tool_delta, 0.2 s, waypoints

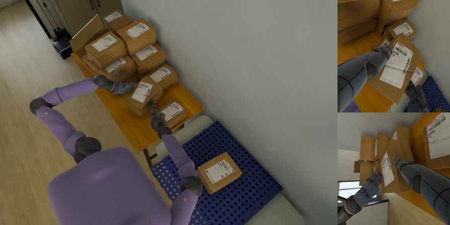R -179 985 618, -87 -22 45, 24 61 76, 31, tips 51 88 63, 26 134 78, 7 134 78. L -216 975 695, 83 41 -37, 4 -70 -71, 33, tips 51 -88 63, 26 -136 75, 7 -136 75. Camera 1198, -3 86 51, 100 4 0

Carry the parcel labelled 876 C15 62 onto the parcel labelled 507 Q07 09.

R507487508504499500486t500500500i500496505m500495506 L507514508495500499484t500500500i500509512m500509512
